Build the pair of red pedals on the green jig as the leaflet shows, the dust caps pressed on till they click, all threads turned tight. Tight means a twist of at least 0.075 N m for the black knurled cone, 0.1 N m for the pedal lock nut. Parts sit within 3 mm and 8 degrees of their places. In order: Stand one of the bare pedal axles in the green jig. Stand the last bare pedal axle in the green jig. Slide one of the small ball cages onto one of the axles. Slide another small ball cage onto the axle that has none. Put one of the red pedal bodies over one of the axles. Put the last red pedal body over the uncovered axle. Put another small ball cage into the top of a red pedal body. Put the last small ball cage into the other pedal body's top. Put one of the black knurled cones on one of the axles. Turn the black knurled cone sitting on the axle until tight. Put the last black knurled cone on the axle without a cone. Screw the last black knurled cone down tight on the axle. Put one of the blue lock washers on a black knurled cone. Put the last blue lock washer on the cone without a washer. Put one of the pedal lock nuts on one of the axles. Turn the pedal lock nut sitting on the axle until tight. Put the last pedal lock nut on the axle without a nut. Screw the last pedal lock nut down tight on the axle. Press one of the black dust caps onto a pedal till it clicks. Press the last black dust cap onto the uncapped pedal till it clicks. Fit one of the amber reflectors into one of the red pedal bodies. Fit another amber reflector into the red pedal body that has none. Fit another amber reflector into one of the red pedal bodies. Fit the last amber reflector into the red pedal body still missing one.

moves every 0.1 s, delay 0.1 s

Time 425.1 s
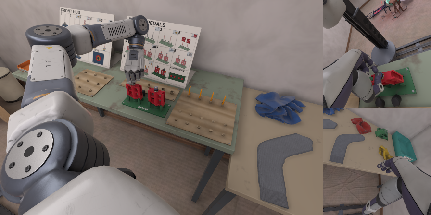C546 R642569208500600500574500567096t515488623i521606624m504606625r487607622l472604602e589543120 L469604387501600500532500595001t518464606i518441608m507455562r490458556l478459551e430546349 E547546

L499502500500526500500t504473480i507528477r500499499
L499502500500512500500t501486492i503515492
Lt500501500i500500501r500501500
Lt500503500i500497500r500501500
Lt500505500i499495500
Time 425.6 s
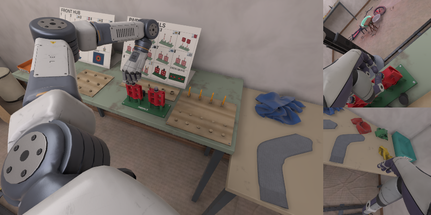C546 R642570208500600500574500567096t515488623i521606624m504606625r487607622l472604602e589543120 L469605387500600500553500585003t518466606i518441609m507455562r490458556l478459551e431544350 E547546

L499502500500501500500t500508502i499492499m500501504r500500503l500501502
Lt499505500i499495499m500502507r500501504l500502505
Lt499502499m500502507r500501507l500501504
L500500500500499500500m500500506
L501500501500484500500t500499500i500501500m500499505r500500504l501501503e501497500
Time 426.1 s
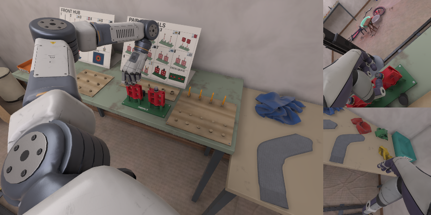C546 R642570208500600500574500567096t515488623i521606624m504606625r487607622l472604602e589543120 L468605387500600500553500584011t517472606i517434608m507457570r490459563l478460555e431544349 E547546

L501500501500463500500
L501500501500449500500r500500502l501501503
L500500501500445500500m500500501
L499500501500445500500
L500500501500445500500r500500501l500500501
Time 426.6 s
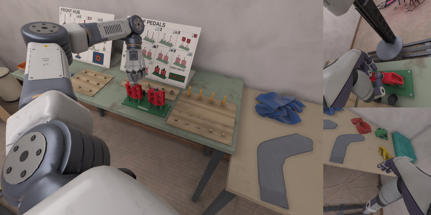C546 R642569208500600500574500567096t515488623i521606624m504606625r487607622l472604602e589543119 L469605387499600500471500596010t518471607i517435608m507457574r490459566l479461559e423547346 E547546

L500500501500446499500
L500499501500445499500
L499499500500445499500
L499499500500445499500
L499500501501445500500e467527462
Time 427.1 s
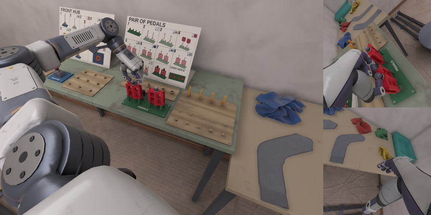C546 R642569208500600500574500567096t515488623i521606624m504606625r487607622l472604602e589543119 L469605388500600499404500528010t518471607i517435608m507457574r490459566l479461559e403557331 E547546

L499500501501445500500
L500500500501447500500
L499500499500450500500
L499499499500452500500e488502481
L499499500500453499500
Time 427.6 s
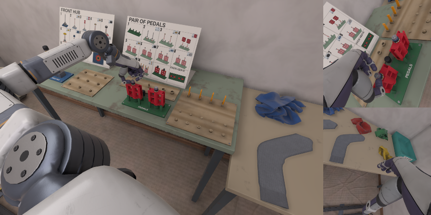C546 R642569208500600500574500567096t515488623i521606624m504606625r487607622l472604602e589543120 L468605388500600499427499432010t518471607i517435608m507457574r490459566l479461559e392563316 E547546

L500500500501454499500e498500496
L500500500500453500500
L500500500500452500500
L500500500500450500500e516491525
L499500500500447501500
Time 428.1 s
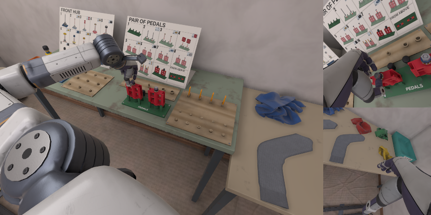C546 R642569208500600500574500567096t515488623i521606624m504606625r487607622l472604602e589543120 L468605388501600500505500400010t518471607i517435608m507457574r490459566l479461559e395561320 E547546

L499500500500445501500
L500501499499445501500
L500500499499460501500
L500500500499481501500
hold
